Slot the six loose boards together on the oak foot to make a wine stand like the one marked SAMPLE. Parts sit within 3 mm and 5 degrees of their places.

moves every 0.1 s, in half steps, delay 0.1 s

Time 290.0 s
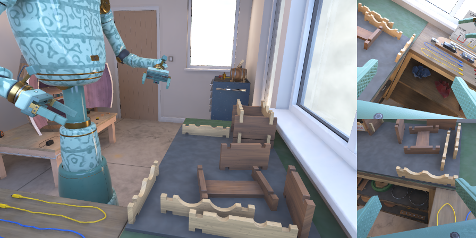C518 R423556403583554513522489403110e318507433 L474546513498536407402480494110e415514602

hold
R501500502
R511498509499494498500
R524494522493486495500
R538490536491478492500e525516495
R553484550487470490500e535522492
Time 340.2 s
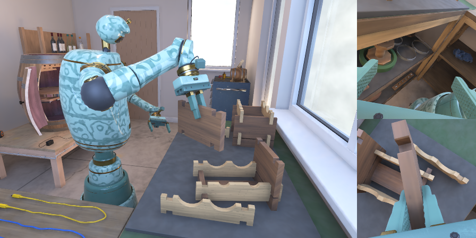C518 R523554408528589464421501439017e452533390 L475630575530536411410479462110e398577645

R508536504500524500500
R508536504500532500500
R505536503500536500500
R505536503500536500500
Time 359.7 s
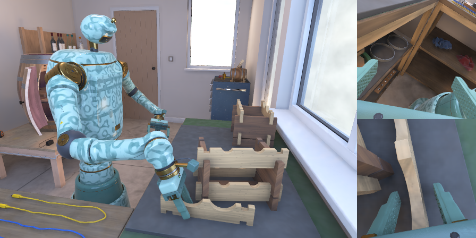C518 R513620381542591493483500401049e421577405 L472630557506536407403479486110e416577644

R500500500500500500460
R500498500500500500460
R498498501500500500466
hold
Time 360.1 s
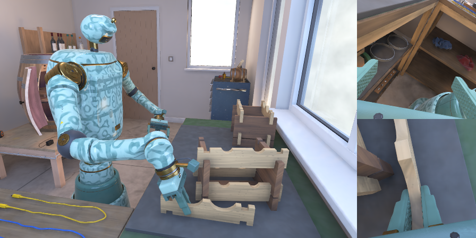C518 R514620381542591493483500401014e421577405 L472630557506536407403479486110e416577644

hold
hold
R500494500
R500474500
R500448500
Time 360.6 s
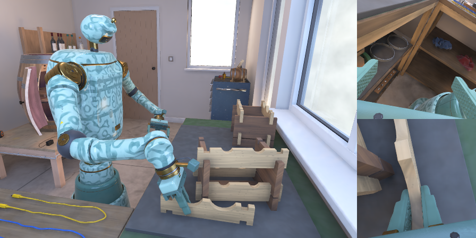C518 R514618381542591493483500401014e421576404 L472630557506536407403479486110e416577644

R499422498
R497404500
R498394501
R501392502
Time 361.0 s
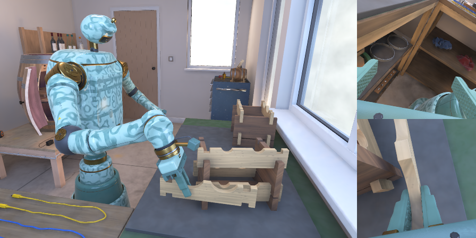C518 R513598381542591493483500401014e423570400 L472630557506536407403479486110e416577644

R501394502e526460491
R501394504
R507398518
R515400530
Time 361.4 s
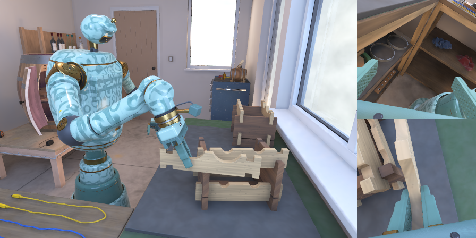C518 R514576383542591493483500401014e429560399 L472630557506536407403479486110e416577644

R524412547500498500500
R534428563500494500500
R542448577500492500500
R547466586502490499500
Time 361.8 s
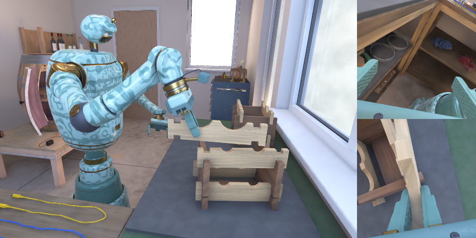C518 R521560396541591494486500401014e439551403 L472630557506536407403479486110e416577644

R549484592500488497500
R549498592500488497500
R549510592500490497500e544508552
R548520591500490497500
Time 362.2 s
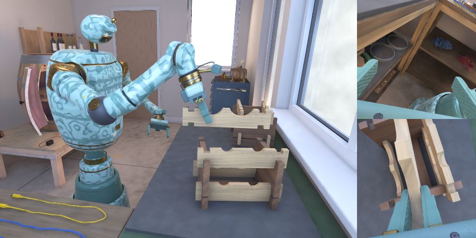C518 R532559416543590498495500400014e449550413 L472630557506536407403479486110e416577644

R542542580500490497500
R532556562500490497500
R520558536
R507548515500498500500
